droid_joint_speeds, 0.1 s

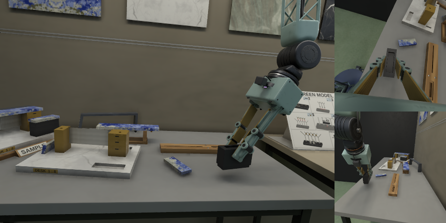R joints 74 47 141 -73 -34 -14, 343 -431 943, 52 11 -85, 19 -98 -1, 35. Torso joints 266. Camera 627 94 1151, -12 -97 -19, -99 11 7

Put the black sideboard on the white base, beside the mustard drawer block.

[-0.39, -0.10, -0.13, 0.12, 0.02, 0.47, 0.88, 0.000]
